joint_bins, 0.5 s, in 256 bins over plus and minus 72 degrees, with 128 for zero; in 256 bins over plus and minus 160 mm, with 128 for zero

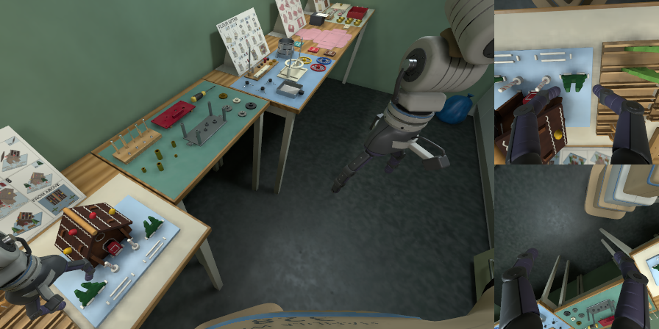R joints 133 53 -121 132 -77 22 68, 295 -330 311, 0 0 -100, -11 99 0, 123, tips 0 -70 146, 0 70 147. L joints 83 55 -112 115 -66 -15 101, 300 341 97, 0 -1 -100, -69 72 -1, 51, tips 0 34 146, 0 -34 146. Torso joints 659. Base. Camera 91 -20 673, 63 -17 -76, -26 -97 0

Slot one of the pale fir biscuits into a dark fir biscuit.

128 128 128 128 128 128 128 248 128 128 128 128 128 128 136 166 132 144 117 153 108 104 128 128 128 128 128 128 128 128 128 128
